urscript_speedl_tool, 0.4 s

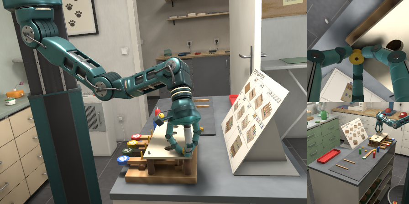R 61 357 685, -1 100 0, -11 -1 99, 20, tips 0 -19 151, 14 8 150, -17 10 151. Base. Camera 466, -3 28 96, 100 10 0

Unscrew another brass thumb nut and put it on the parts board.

speedl(in_tool([0.001, -0.001, 0.000, 0.02, -0.01, -1.61]), a=5)
rq_move(245)
set_thumb([0.000, -0.011, 0.005])
set_index([0.017, 0.009, 0.008])
set_middle([-0.018, 0.011, 0.009])
set_base([0.000, 0.000, -0.002])
